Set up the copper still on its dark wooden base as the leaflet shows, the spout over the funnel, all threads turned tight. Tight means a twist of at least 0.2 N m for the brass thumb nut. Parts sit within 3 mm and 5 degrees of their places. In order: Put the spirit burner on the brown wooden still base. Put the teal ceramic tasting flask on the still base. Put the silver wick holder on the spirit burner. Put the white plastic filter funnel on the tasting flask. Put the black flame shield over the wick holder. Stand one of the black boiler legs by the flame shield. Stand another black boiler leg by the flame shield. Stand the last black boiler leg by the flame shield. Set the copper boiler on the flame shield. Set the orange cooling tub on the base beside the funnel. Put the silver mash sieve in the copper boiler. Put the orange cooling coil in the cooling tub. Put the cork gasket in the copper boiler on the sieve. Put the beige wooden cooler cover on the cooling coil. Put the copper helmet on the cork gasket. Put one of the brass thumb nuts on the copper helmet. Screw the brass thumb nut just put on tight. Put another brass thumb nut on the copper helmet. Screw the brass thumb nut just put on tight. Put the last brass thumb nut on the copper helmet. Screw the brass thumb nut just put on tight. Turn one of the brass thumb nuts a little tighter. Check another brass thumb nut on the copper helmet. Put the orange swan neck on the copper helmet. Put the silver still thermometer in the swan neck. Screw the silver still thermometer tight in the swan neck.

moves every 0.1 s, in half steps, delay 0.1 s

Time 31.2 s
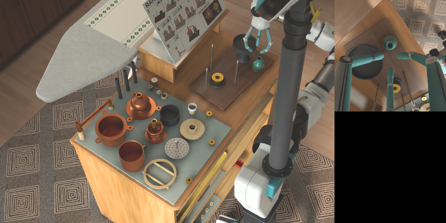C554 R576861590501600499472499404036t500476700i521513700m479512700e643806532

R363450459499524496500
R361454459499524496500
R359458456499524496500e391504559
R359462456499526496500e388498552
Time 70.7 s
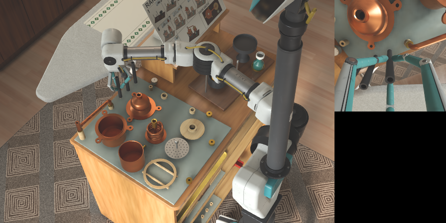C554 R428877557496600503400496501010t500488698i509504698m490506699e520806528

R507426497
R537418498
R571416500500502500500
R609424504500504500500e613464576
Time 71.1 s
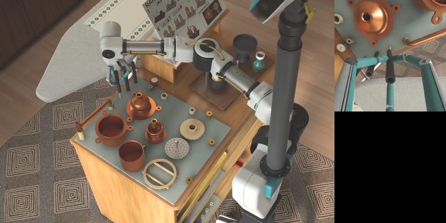C554 R430867557496600503400496501010t500488698i509505698m489506699e525800531

R629434505500506500500e633468577
R641442503498506500500
R645448504498506498500
R645448506498506498500
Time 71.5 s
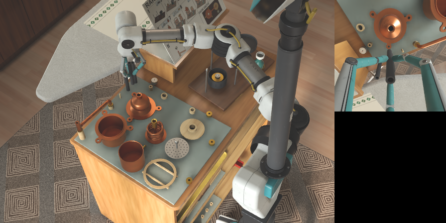C554 R449857559495600504400495504010t500488698i509505698m489506699e547796543

R644448510498506498500
R643446518498508498500
R642446524e626490523
R639446531498508498500e621492516
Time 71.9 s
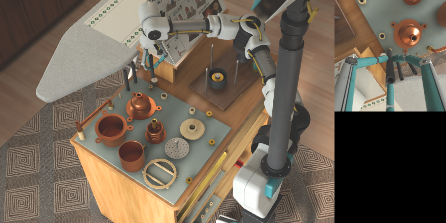C554 R472849561495600504400495508010t500488698i509505698m489506699e568794549

R635448539e618492510
R634448547500506500500
R631446554500506500500
R630446562500508498500
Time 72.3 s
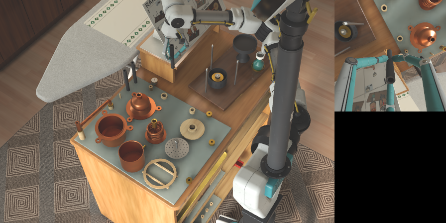C554 R493841568495600504401495511010t500488698i509505698m489506699e586793550

R625448567498508498500
R622448571
R622448573500506500500e571500490
R621448575500506498500e563498488
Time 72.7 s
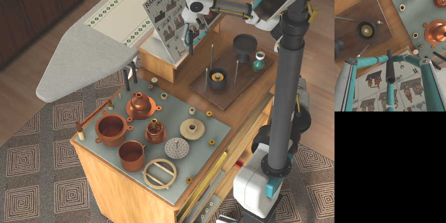C554 R512833579496600503401495515010t500488698i509505698m489506699e599794549

R616456572500506498500t500508498i486496495m515492494
R592492556500506498500
R563530537
R533552520
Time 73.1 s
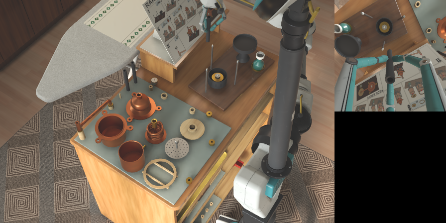C554 R529829590496600503402495518010t500488699i509506698m489506699e607795548

R513552506t500507498i488495496m513493495
R506534499t500506498i489496496
R503516496m512494495
R501504496t500505498i490496496
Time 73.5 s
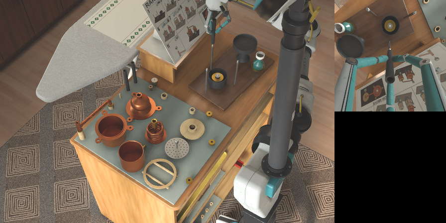C554 R532837592496600503402496518011t500488699i509506699m489506699e610798548

Rm511495495
hold
Rt500506498i488496495m513493494
Rt500508498i486494495m516492494
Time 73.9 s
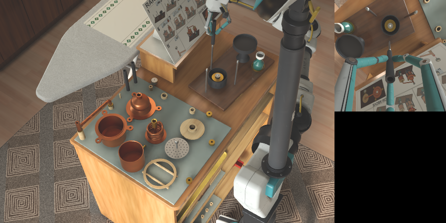C554 R532837592497600504402496518011t500488698i509506699m489506698e610798548

R499500496
R499506496498500500500t500509497
R499510496
R498512498t500507498i487495495m515493494
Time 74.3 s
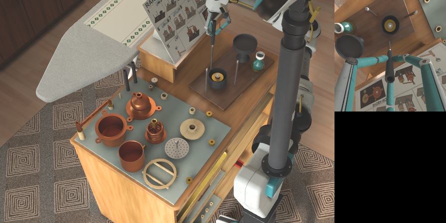C554 R532838592497600503402496519010t500488698i509505699m489506699e610798548

R500512498i488495495m514493494
R501512496t499506498
R501512496m513493495
R501510496
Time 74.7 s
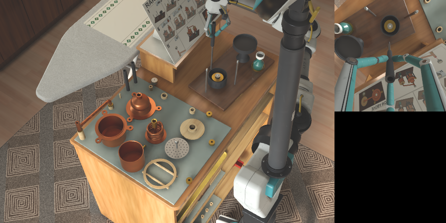C554 R532840592497600503402496519011t500488699i509505699m489506698e610799548

R501506496
R501502496
Rm515493494
hold
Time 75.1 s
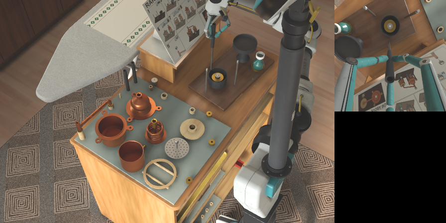C554 R532842592497600503402496519011t500488699i509505698m489506699e611799548

hold
R501506496
R501518496
R501538496
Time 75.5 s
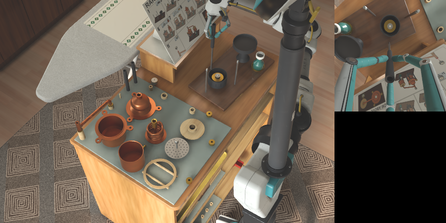C554 R532843592497600503402496519011t500488699i509505698m489506698e611800548

R500552498
R501566496
R500576498
R500580498
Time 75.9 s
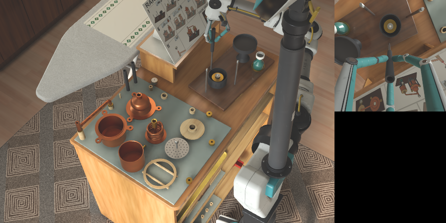C554 R532851592497600503402496518011t500488699i509505698m489506698e613803547

R501582496
R501584496e515516496
R501582496
R500576498
